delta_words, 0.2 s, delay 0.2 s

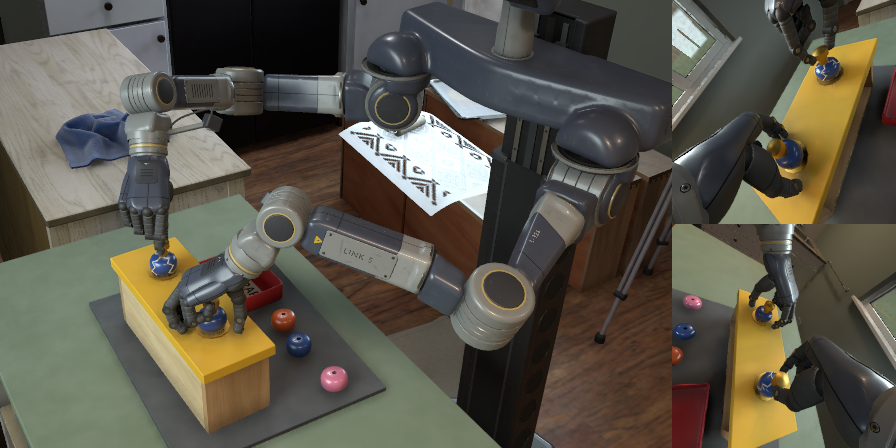R -260 758 1105, 1 100 0, 6 0 -100, 9, tips 15 30 124, 15 65 125, 7 44 64, -10 41 57, -22 41 52. L -166 805 957, -1 100 0, 100 1 -4, 67, tips 14 -5 124, 23 -86 125, 6 -86 125, -10 -40 64, -21 -39 58. Base. Camera 957, 2 54 84, 100 -3 0

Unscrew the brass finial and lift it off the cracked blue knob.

R left 1 up 3 near 1 ccw 8 close 9t500510497i501492497m500501499r500501499l500500500 L right 1 down 15 near 2 tipaway 0 close 1t501498500i501499500m500499501r500500500l500500499 B500500500
